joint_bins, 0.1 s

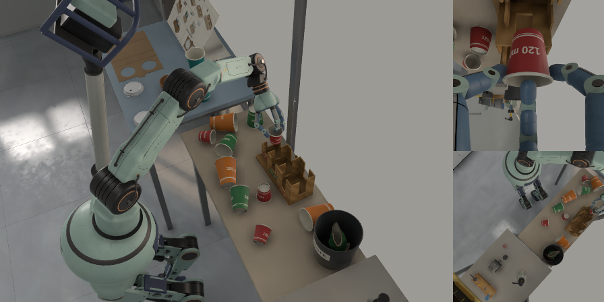R joints -39 40 69 -47 83 64, 524 221 172, 23 -64 -73, 94 -5 33, 34, tips 0 -35 147, 30 17 147, 5 -3 135. Torso joints 148. Base. Camera 249 -868 1437, 5 63 -77, 99 -15 -6

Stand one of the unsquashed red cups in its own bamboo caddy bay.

128 129 128 128 127 129 35 128 128 128 128 128 128 128 128 128 128 128 128 128
